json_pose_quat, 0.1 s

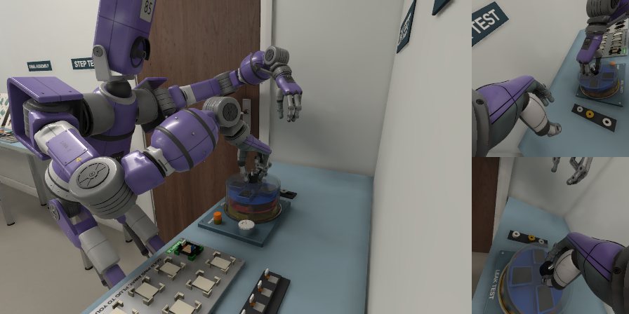R 526 78 916, -2 1 -100, 49 87 0, 26, tips 15 25 124, 24 66 125, 6 66 125, -10 43 56. L 539 316 1052, 0 0 -100, -77 64 0, 48, tips 15 -15 124, 24 -78 125, 6 -78 125, -10 -40 66. Base. Camera 803 -518 1193, -46 83 -31, 88 48 -2
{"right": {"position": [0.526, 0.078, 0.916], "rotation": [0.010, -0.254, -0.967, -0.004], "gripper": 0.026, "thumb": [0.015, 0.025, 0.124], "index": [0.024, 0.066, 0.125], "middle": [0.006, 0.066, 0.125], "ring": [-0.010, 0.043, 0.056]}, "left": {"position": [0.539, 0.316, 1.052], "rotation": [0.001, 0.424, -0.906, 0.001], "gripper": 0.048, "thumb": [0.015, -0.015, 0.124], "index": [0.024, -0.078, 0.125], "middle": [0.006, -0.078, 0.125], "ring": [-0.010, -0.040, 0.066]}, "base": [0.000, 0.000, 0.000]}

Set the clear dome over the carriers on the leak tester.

{"right": {"position": [0.526, 0.078, 0.920], "gripper": 0.027, "index": [0.024, 0.068, 0.125], "middle": [0.006, 0.067, 0.125]}, "left": {"position": [0.539, 0.315, 1.052], "ring": [-0.010, -0.040, 0.065]}}
